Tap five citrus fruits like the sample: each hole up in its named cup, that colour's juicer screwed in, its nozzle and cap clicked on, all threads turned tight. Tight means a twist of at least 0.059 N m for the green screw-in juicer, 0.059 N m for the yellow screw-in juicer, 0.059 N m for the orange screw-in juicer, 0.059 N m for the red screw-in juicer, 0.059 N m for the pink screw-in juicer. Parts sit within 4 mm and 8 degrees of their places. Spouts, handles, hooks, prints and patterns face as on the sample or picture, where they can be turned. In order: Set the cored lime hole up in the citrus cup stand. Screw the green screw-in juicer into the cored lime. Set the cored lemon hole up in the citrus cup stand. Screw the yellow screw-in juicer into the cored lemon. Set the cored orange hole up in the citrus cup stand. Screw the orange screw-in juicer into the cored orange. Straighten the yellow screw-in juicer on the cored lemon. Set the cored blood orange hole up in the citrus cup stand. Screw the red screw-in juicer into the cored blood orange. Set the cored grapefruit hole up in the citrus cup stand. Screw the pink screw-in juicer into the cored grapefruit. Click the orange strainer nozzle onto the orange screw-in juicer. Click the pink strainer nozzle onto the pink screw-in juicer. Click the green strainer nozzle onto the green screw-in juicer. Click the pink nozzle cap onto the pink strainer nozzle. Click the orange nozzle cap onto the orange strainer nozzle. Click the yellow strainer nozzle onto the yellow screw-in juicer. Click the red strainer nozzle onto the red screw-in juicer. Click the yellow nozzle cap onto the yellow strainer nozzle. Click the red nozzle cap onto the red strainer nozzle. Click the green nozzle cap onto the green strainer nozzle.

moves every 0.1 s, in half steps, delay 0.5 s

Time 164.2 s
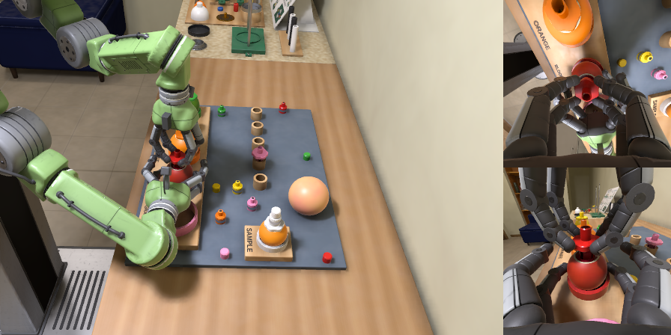C541 R466667438507511599600500493099t519442646i518557646m482538649r482462649e399623403 L466658439500600500592500460019t518517646i518482646m482483646r482516646e409615486

L497500501498502499500i501512496m501513496r501488496
hold
Li501512496m501512496r501489496
L499500502500498500500t500493497i501509497m501509497r501492497
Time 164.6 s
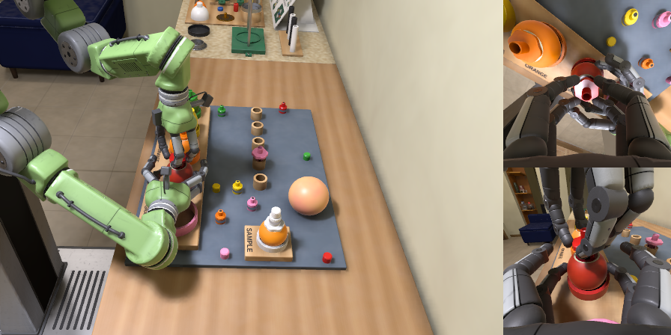C541 R466667438507511599600500493099t519442646i518557646m482538649r482462649e399623403 L466658439500600500554500416019t518517646i518481646m482483646r482516646e409618486

L499496502t500497499i500503499m500503499r500497499
L499494502t500501500i500499500m500499500r500501500
Lt500501500i500499500m500499500r500501500
Lt500502500i500499500m500499500r500502500
Lt500502500i500498500m500498500r500502500
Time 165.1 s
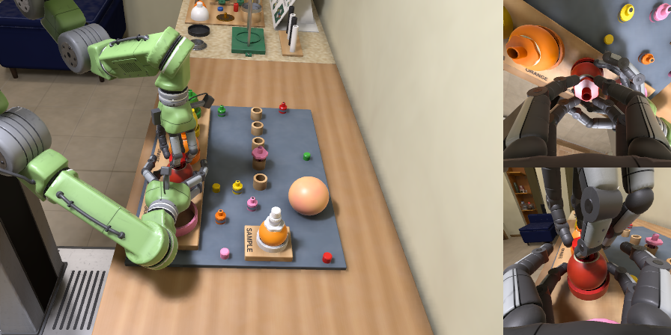C541 R466667438507511599600500493099t519442646i518557646m482538649r482462649e399623403 L466658439500600500551500414019t518517646i518481646m482482646r482516646e409618486

L496496502500496500500t500506500i500494500m500494500r500507500
L496498502500476500500t500506500i500493500m500493500r500507500
L499500502500452500500
L499500502500426500500i500499500m500498500
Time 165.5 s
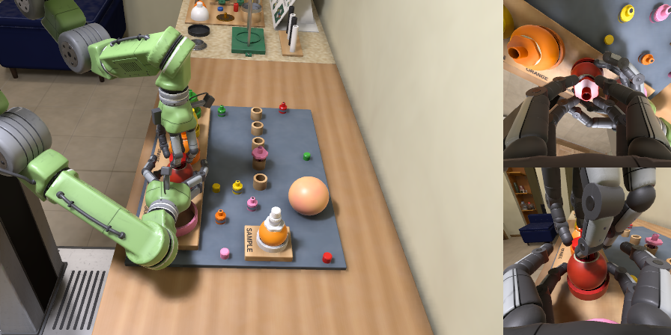C541 R466667438507511599600500493099t519442646i518557646m482538649r482462649e399623403 L466658439500600500551500414023t519518646i518480646m482481646r482518647e410618486

L499498502500408500500
L497498501500398500500
L496498502500396500500
L498498503498396499500
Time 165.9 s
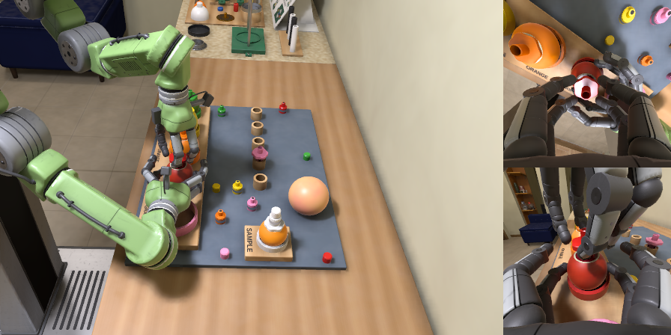C541 R466667438507511599600500493099t519442646i518557646m482538649r482462649e399623403 L466657439500600500557500418033t519524646i518475646m482476646r482523647e409618486

L498500503500396500500
L499500502500394500500
L497498501500396500500
L497498501500396500500
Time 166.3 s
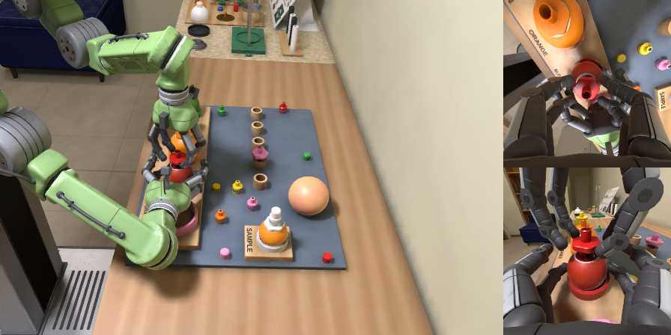C541 R466667438507511599600500493099t519442646i518557646m482538649r482462649e399623403 L466658439500600500594500465036t519526646i518473646m482474646r482526647e409615486

L497498501500396500500
L499498502498396499500
L499500502498396499500
L498500503500394500500
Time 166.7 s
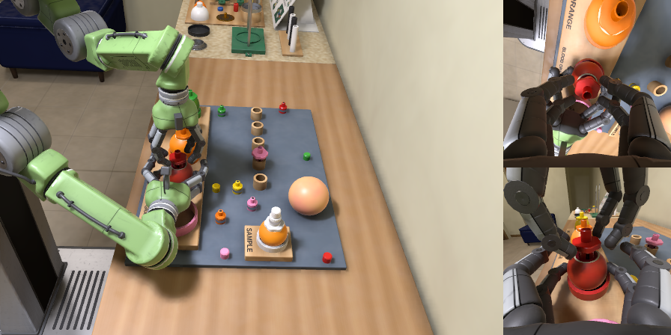C541 R466667438507511599600500493099t519442646i518557646m482538649r482462649e399623403 L466658439500600500595500530036t519526646i518474646m482474646r482526647e408611487

L497498501499396502500
L497498501499396502500
L498498503500396500500
L498498503500396500500
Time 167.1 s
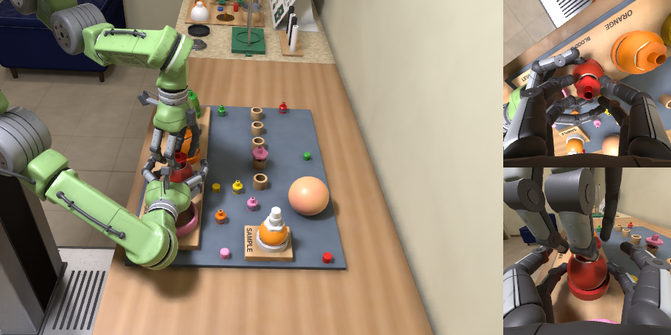C541 R466667438507511599600500493099t519442646i518557646m482538649r482462649e399623403 L466657439500600500541500591036t519526646i518474646m482474646r482526647e407607488

L499498502498394499500
L499498502500394500500
L498500503500398500500
L497500501500412500500
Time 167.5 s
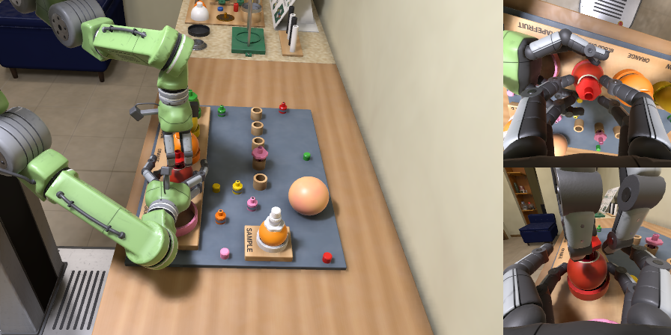C541 R466667438507511599600500493099t519442646i518557646m482538649r482462649e399623403 L466658439500600500468500595036t519526646i518474646m482474646r482526647e407603488

L497500501500432500500
L497496501498462499500
L498498503498486499500
Le504542498
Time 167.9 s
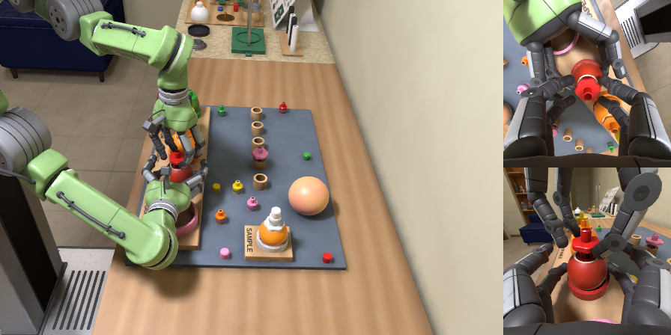C541 R466667438507511599600500493099t519442646i518557646m482538649r482462649e399623403 L466658439500600500417500555036t519526646i518474646m482474646r482526647e407599488

L499498502500500500500
hold
hold
L497498501t500498500i500502500m500502500r500497499
